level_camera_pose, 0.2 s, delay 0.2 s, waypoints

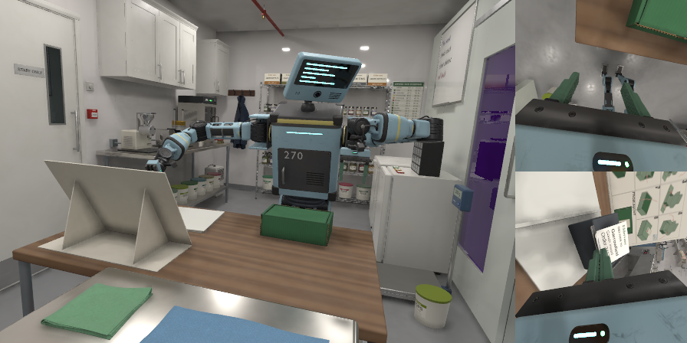R -457 317 1304, -8 53 -85, -11 -85 -52, 0. L 389 225 1229, -1 100 0, -94 -1 33, 77. Base. Camera 1280, 1 17 99, 100 -4 0
R386579576492553415489415448000 L597556557499600500406499533077 B500500500

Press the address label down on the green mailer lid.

R388562576491554416489416447000 L590559550490599496419494559015 B501500500
